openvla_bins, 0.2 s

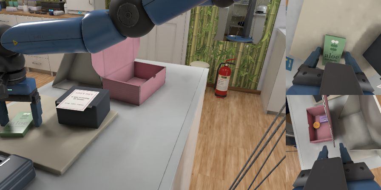R -8 -294 985, -27 96 -5, -89 -22 40, 40. L -338 72 630, -6 89 44, 100 4 5, 81. Base. Camera 381, 3 -90 -44

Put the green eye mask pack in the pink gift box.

128 128 128 128 128 128 108 128 129 129 128 128 128 126 128 128 128
